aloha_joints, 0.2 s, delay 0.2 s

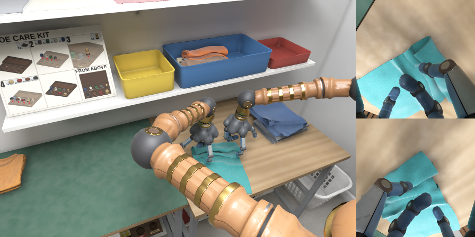R joints 22 87 -107 82 86 -68 -117, 769 -35 80, 9 5 -99, -100 2 -9, 75, tips 0 -22 179, 139 0 161, 0 72 179, 22 0 137. L joints 30 87 -107 84 86 -67 -127, 779 122 80, 8 -5 -100, 100 -3 9, 69, tips 0 22 179, 140 0 161, 0 -67 179, 23 0 138. Torso joints 348. Base. Camera 85 512 920, 72 -27 -64, -35 -94 1
[0.528, 1.514, -1.868, 1.460, 1.501, -1.175, -2.210, 0.36, 0.000, 0.022, 0.179, 0.140, 0.000, 0.161, 0.000, -0.067, 0.179, 0.023, 0.000, 0.138, 0.389, 1.513, -1.864, 1.432, 1.494, -1.181, -2.047, 0.38, 0.000, -0.022, 0.179, 0.139, 0.000, 0.161, 0.000, 0.072, 0.179, 0.022, 0.000, 0.137, 0.348, 0.000, 0.000, 0.000]

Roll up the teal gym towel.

[0.659, 1.550, -1.890, 1.720, 1.423, -1.157, -2.067, 0.36, 0.000, 0.022, 0.179, 0.140, 0.000, 0.161, 0.000, -0.066, 0.179, 0.023, 0.000, 0.138, 0.429, 1.538, -1.875, 1.642, 1.420, -1.183, -1.862, 0.38, 0.000, -0.022, 0.178, 0.140, 0.000, 0.160, 0.000, 0.073, 0.179, 0.022, 0.000, 0.138, 0.347, 0.000, 0.000, 0.000]
